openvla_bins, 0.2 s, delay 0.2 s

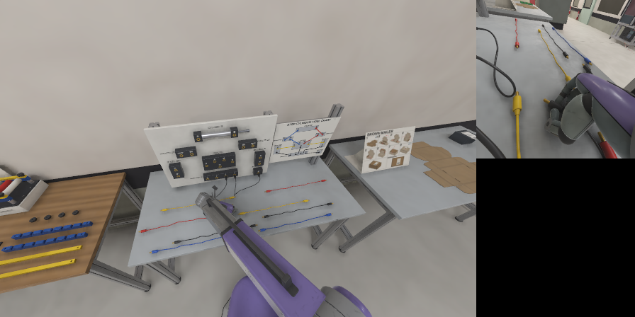R -45 312 1004, 18 35 92, 91 30 -29, 0, tips 18 34 103, 19 59 103, 6 36 85, -9 31 77, -18 32 69. Base. Camera 920, 0 -72 -70

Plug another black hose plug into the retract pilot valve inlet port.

128 128 128 128 128 128 0 128 129 128 128 127 128 128 127 126 128 128 127 128 127 126 128 128 128
